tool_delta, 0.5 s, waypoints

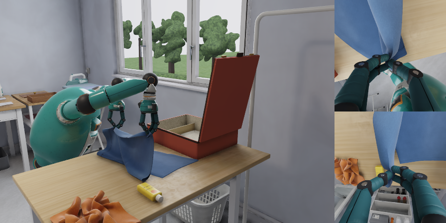R -93 404 1214, -6 99 -15, 75 14 65, 0, tips 0 -2 144, 12 10 146, -12 11 145. L -293 456 1475, -10 99 -9, -90 -13 -42, 0, tips 0 2 144, 12 -10 147, -12 -10 145. Base. Camera 624, 0 25 97, 100 1 0

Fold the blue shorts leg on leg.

R500525503502498498500t500524484i500479490m500481491 L498488505495501493500t500475484i500524488m500517492 B500500500
